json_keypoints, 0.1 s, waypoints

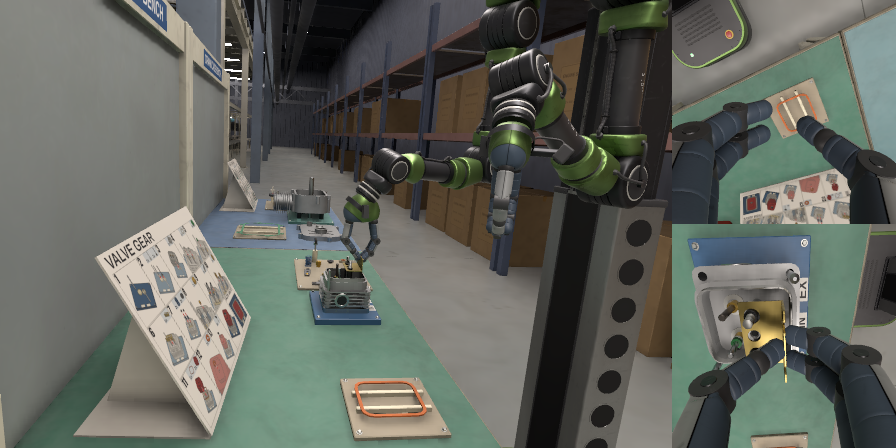R 480 -60 149, -4 0 -100, -100 -6 4, 0, tips 0 -6 145, 12 8 146, -12 6 147. L 359 381 320, 0 0 -100, 50 87 0, 20, tips 0 19 145, 12 -18 146, -12 -18 147. Base. Camera 697 1004 437, -14 -97 -19, -99 13 6
{"right": {"points": [485.5, -60.1, 268.8, 490.3, -59.3, 148.5, 470.4, -60.6, 149.4], "thumb": [0.0, -6.4, 145.2], "index": [11.5, 8.0, 146.1], "middle": [-11.5, 6.3, 146.6]}, "left": {"points": [358.3, 380.6, 440.0, 368.6, 398.3, 320.1, 348.5, 363.7, 319.9], "thumb": [0.0, 19.1, 145.4], "index": [11.5, -17.9, 146.3], "middle": [-11.5, -18.2, 146.7]}, "base": [0.0, 0.0, 0.000]}

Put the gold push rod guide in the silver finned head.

{"right": {"points": [485.9, -60.5, 236.9, 490.9, -59.6, 116.6, 470.9, -60.9, 117.4], "thumb": [0.0, 8.7, 138.0], "index": [11.5, -4.0, 140.9], "middle": [-11.5, -7.4, 139.8]}, "left": {"points": [358.7, 379.7, 440.1, 368.7, 397.0, 320.2, 349.1, 363.2, 320.1], "thumb": [0.0, 18.8, 145.6], "index": [11.5, -17.5, 146.4], "middle": [-11.5, -19.0, 146.2]}, "base": [0.1, 0.0, 0.000]}
